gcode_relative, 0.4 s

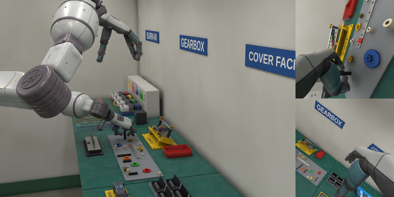R 630 -290 540, 0 0 -100, 100 0 0, 119, tips 21 -14 152, 30 130 154, 6 130 155. L 806 291 32, 23 59 -78, -94 34 -3, 12, tips 24 -35 133, 26 -82 136, 9 -55 93. Base. Camera 266 -1655 691, 32 92 -22, 94 -34 -2

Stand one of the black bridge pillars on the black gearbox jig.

T2 G91 G1 X0.5 Y-0.8 Z-3.6 A-14.8 B3.9 C-4.4 S12.6
